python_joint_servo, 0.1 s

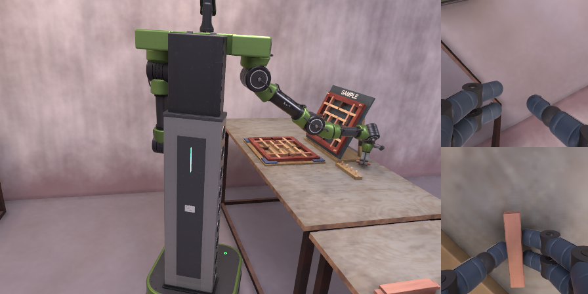R joints 69 49 39 45 -62 113, 417 -859 14, 17 -4 -98, -95 26 -18, 9, tips 0 -13 144, 12 14 146, -12 13 146. L joints -2 -4 132 -41 -103 -121, 440 284 75, 14 3 -99, 28 96 7, 23, tips 0 21 145, 12 -20 147, -12 -19 146. Torso joints 557. Base. Camera -1377 -323 677, 93 15 -34, 18 -98 5
right.servo_j([1.209, 0.864, 0.675, 0.785, -1.079, 1.980])
right.gripper.move(0.009)
right.move_thumb(0.000, -0.013, 0.144)
right.move_index(0.012, 0.014, 0.146)
right.move_middle(-0.012, 0.013, 0.146)
left.servo_j([-0.026, -0.063, 2.301, -0.720, -1.800, -2.116])
left.gripper.move(0.023)
left.move_thumb(0.000, 0.021, 0.145)
left.move_index(0.012, -0.020, 0.147)
left.move_middle(-0.012, -0.019, 0.146)
torso.move(0.557)
base.move(0.000, 0.000, 0.000)

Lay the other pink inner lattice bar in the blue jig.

right.servo_j([1.236, 0.758, 0.953, 0.764, -1.211, 2.083])
right.gripper.move(0.000)
right.move_thumb(0.000, -0.001, 0.139)
right.move_index(0.012, 0.004, 0.142)
right.move_middle(-0.012, 0.001, 0.141)
left.servo_j([-0.026, -0.064, 2.302, -0.720, -1.800, -2.116])
left.move_thumb(0.000, 0.021, 0.146)
left.move_index(0.012, -0.019, 0.147)
